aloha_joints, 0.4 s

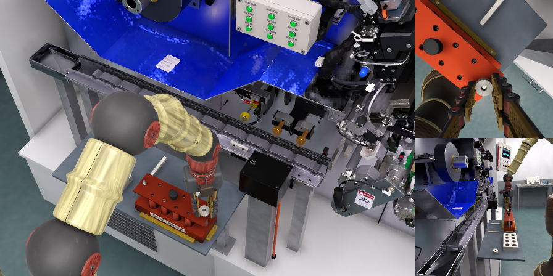R joints -19 12 41 96 0 31 139, 501 167 118, -1 0 -100, 87 -49 -1, 27. Torso joints 260. Base. Camera -29 -457 1428, 42 47 -78, 73 -68 -2
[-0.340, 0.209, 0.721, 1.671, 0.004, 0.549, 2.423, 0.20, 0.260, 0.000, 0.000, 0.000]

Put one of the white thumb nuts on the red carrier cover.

[-0.340, 0.216, 0.716, 1.666, 0.010, 0.552, 2.900, 0.32, 0.259, 0.000, 0.000, 0.000]
